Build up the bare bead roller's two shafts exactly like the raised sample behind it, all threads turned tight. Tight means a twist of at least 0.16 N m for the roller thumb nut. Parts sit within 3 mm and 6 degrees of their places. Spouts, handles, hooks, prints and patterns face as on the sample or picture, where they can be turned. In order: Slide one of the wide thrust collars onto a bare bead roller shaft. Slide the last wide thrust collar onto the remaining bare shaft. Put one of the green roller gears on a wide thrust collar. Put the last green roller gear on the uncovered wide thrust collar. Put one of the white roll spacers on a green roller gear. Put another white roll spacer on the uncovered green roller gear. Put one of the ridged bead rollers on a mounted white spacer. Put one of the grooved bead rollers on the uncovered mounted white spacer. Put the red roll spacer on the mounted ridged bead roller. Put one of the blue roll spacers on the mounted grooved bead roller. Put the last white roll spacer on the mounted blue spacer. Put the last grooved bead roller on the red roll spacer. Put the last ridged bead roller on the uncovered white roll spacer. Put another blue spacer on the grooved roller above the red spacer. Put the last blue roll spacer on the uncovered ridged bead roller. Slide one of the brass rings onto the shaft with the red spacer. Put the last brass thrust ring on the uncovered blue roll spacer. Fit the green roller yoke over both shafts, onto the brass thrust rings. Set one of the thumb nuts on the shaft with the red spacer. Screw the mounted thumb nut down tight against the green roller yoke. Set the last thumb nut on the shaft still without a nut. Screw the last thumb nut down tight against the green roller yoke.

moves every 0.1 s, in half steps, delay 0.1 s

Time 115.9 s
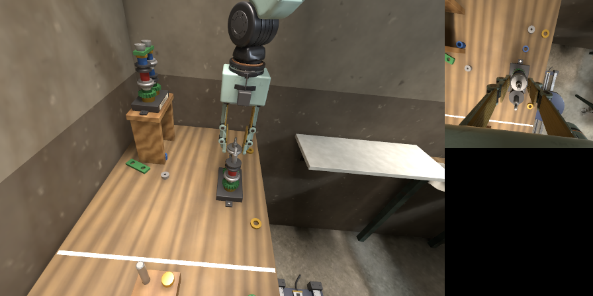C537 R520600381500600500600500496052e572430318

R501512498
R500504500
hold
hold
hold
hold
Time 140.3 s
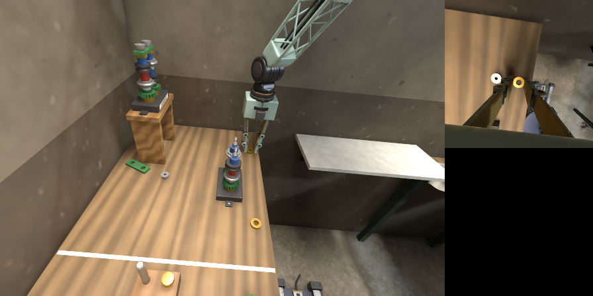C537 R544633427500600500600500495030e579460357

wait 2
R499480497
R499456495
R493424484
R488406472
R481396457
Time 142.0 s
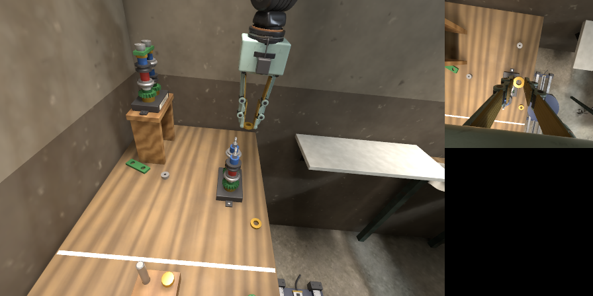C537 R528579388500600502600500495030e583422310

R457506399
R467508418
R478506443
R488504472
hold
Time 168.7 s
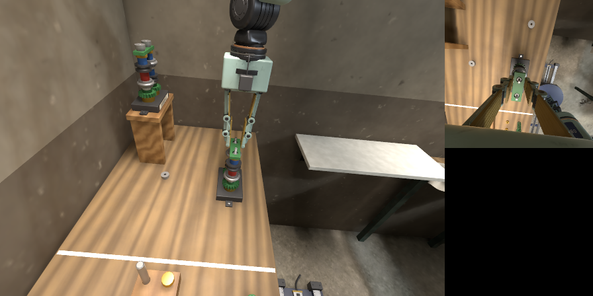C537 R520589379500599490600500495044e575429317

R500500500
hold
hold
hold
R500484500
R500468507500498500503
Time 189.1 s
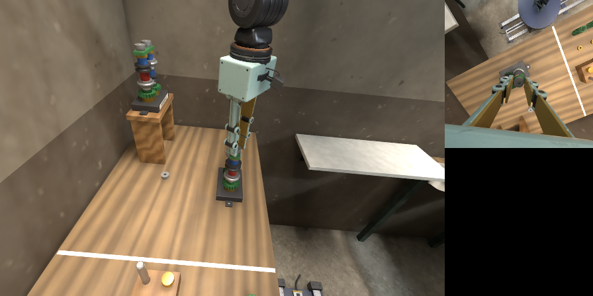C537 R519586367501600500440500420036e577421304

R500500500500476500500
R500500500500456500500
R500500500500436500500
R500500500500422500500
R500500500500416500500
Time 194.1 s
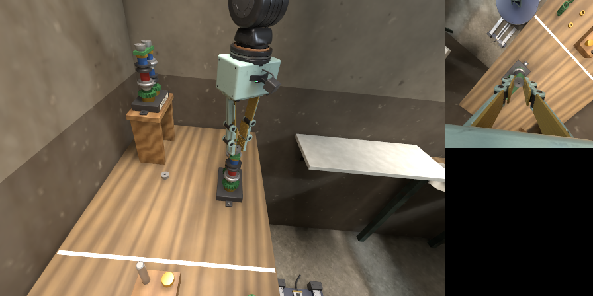C537 R519586367500600500415500447027e577421304

R500500500500530500500
R500500500500552500500
R500500500500570500500
R500500500500578500500
R500500500500582500500
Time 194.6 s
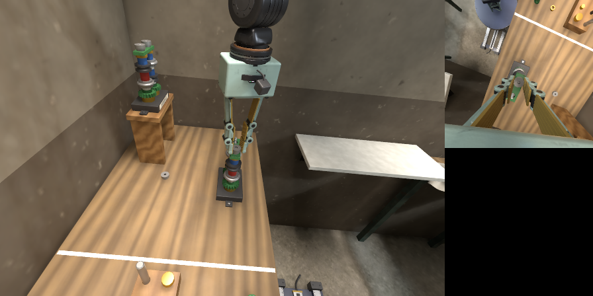C537 R519586367501600500400501494027e577421304

R500500500500584500500
R500500500500584500500
R500500500500582500500
R500500500500582500500
R500500500500584500500
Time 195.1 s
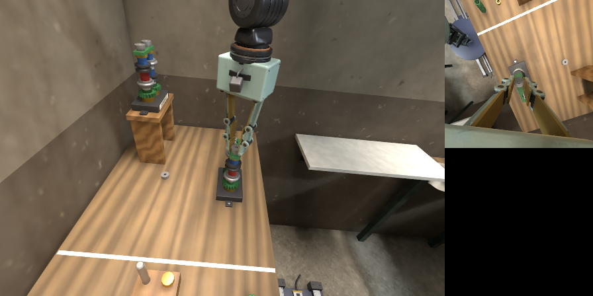C537 R519586367500600500424501565027e577421304

R500500500500584500500
R500500500502582501500
R500500500502582501500
R500500500500582500500
R500500500500584500500
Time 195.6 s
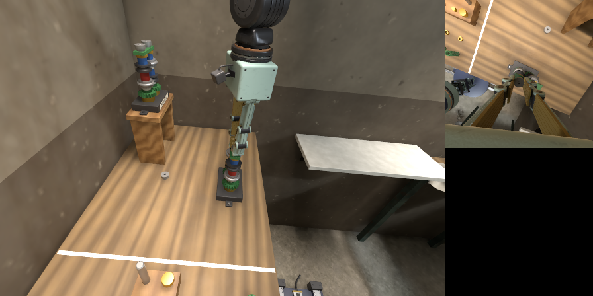C537 R519586367500600500491500600027e578421304

R500500500500584500500
R500500500500582500500
R499500502500582500500
R499502502500584500500
R499502502500584500500
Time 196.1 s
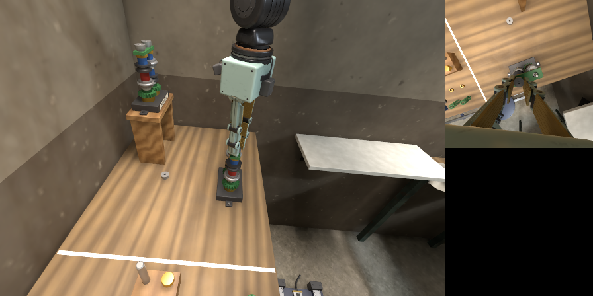C537 R519586367500600500564500577027e578421304

R499502502500582500500
R499502502500582500500
R499502502500582500500
R499502502500584500500
R499502502500584500500
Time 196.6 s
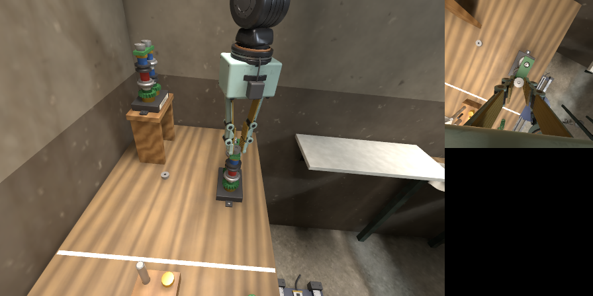C537 R519586367500600500599500510027e578421304

R499502502500582500500
R499502502500582500500
R499502502500584500500
R501502503500584500500
R502502501500582500500
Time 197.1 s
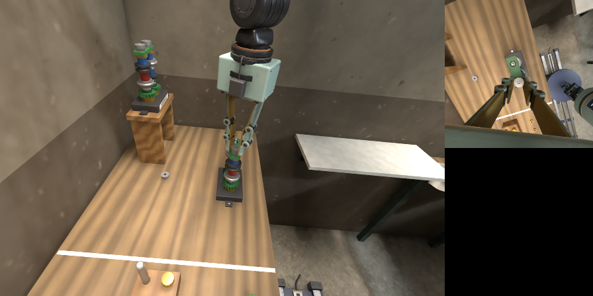C537 R519586367500600500578500438027e578421304

R502502501500582500500
R500502500500584500500
R502502501500584500500
R502502501500582500500
R502502501500582500500
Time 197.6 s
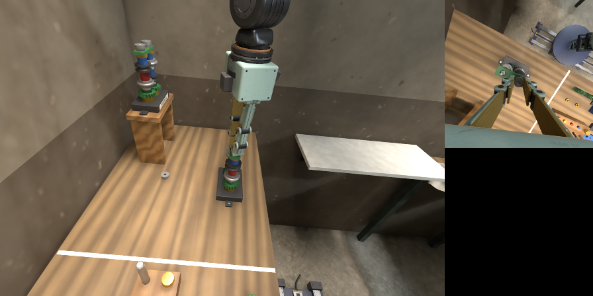C537 R519586367500600500513500401027e578421304

R502502501500584500500
R502502501500584500500
R502502501498574499500
R500502500500560500500
R500502500500538500500
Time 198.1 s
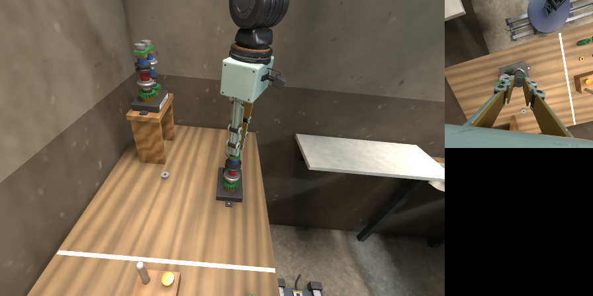C537 R519586367500600500446500416027e577421304

R502502501500516500500
hold
hold
R500502500500498500510
hold
hold
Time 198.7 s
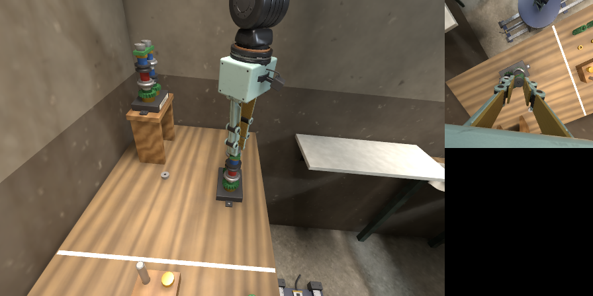C537 R519586367500600500440500420029e577421304

hold
R500500500500494500500
R500498500500474500500
R500500500500452500500
R500500500500434500500
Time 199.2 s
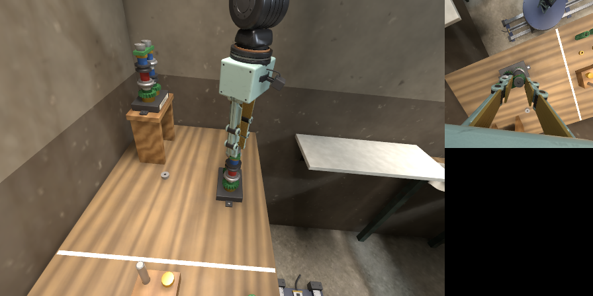C537 R519586367500600500456500410037e577421304

R500500500500422500500
R500500500500418500500
R500500500500416500500
R500500500500416500500
R500500500500418500500
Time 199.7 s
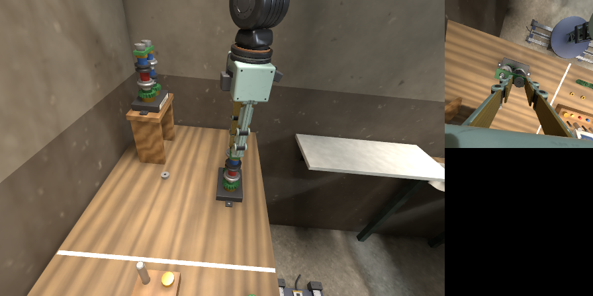C537 R519586367500600500529500404037e577421304

R500500500500418500500
R500500500500416500500
R500500500500416500500
R500500500500418500500
R500500500500418500500
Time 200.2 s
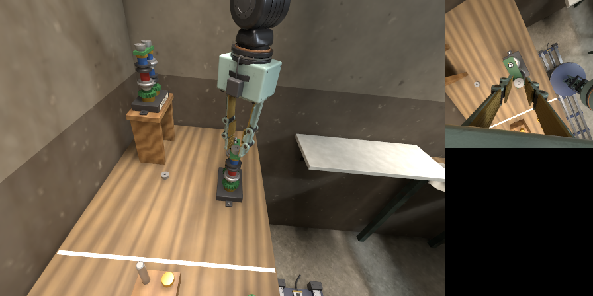C537 R519586367500600500588500452037e578421304

R500500500500418500500
R500500500501416498500
R500500500501416498500
R500500500500418500500
R502500501500418500500
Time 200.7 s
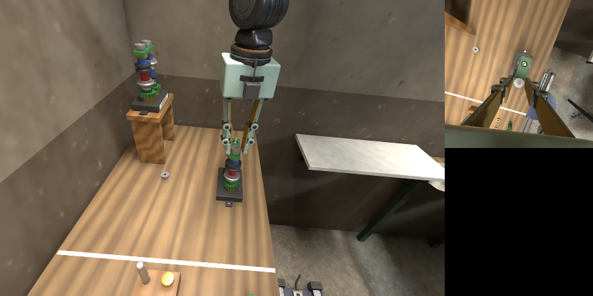C537 R519586367500600500596500527037e577421304

R500500500500418500500
R498500499500418500500
R500500500500416500500
R500500500500416500500
R500500500500418500500
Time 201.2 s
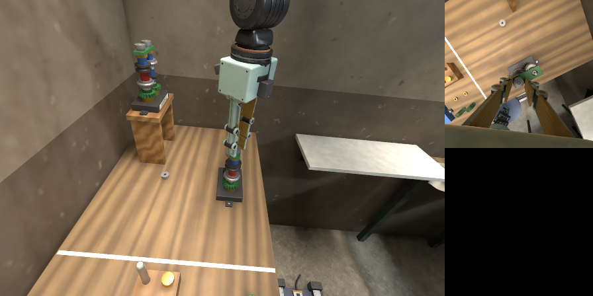C537 R519586367500600500550500587037e577421304

R500500500500418500500
R500500500500418500500
R500500500500418500500
R500500500500416500500
R500500500500416500500
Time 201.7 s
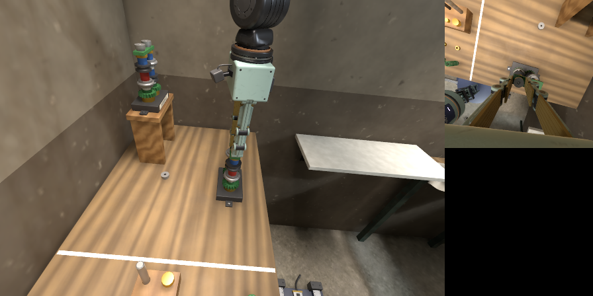C537 R519586367500600500475500597037e577421304

R500500500500418500500
R500500500500418500500
R500500500500418500500
R500500500500416500500
R500500500500416500500
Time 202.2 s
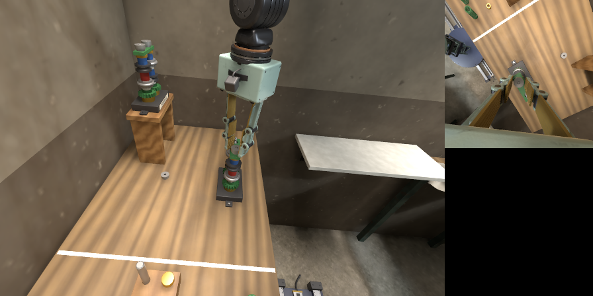C537 R519586367500600500414500552037e577421304

R500500500500418500500
R500500500500418500500
R500500500500418500500
R500500500500418500500
R500500500500424500500
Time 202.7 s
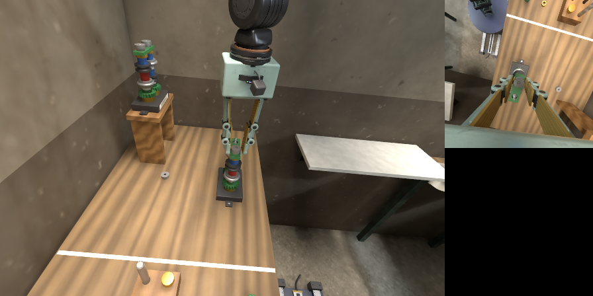C537 R519586367500600500403500477037e577421304

R500500500500436500500
R500500500500456500500
R500500500500480500500
hold
hold
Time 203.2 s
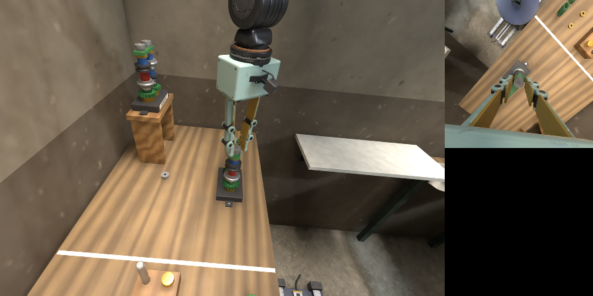C537 R519586367501600500416500446037e577421304

R500500500500502500477
hold
hold
hold
hold
hold
